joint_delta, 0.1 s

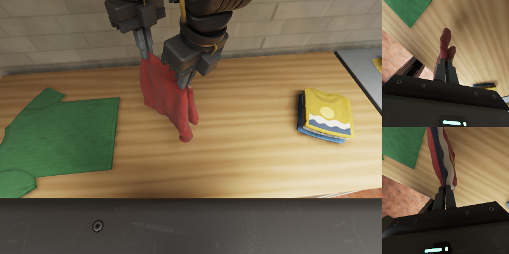R joints 125 9 -95 121 -63 16 -14, 401 14 344, 14 23 -96, 69 -72 -7, 5. L joints 128 11 -118 95 -68 42 35, 504 111 340, -11 -1 -99, 69 -72 -7, 5. Torso joints 760. Base. Head 0 60. Camera 116 0 639, 50 0 -87, 0 -100 0

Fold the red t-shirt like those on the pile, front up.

R500468506497500486599499 L503485475487500515416499 B500500500 E499500
